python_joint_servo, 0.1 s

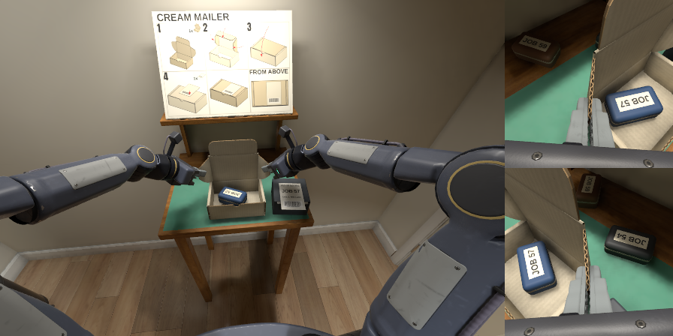R joints -8 20 -2 100 27 27 115, 562 -104 139, 53 51 -67, 70 -72 1, 2. L joints 8 19 15 101 14 26 124, 560 115 139, 54 -51 -67, -69 -72 -1, 2. Torso joints 435. Camera 55 -8 596, 74 -7 -66, -9 -100 0
right.servo_j([-0.138, 0.349, -0.040, 1.754, 0.463, 0.478, 2.010])
right.gripper.move(0.002)
left.servo_j([0.132, 0.340, 0.267, 1.766, 0.247, 0.453, 2.169])
left.gripper.move(0.002)
torso.move(0.435)

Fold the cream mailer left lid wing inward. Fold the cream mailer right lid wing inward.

right.servo_j([-0.340, 0.334, -0.193, 1.826, 0.356, 0.339, 2.293])
right.gripper.move(0.001)
left.servo_j([-0.110, 0.314, 0.061, 1.838, 0.107, 0.322, 2.493])
left.gripper.move(0.000)
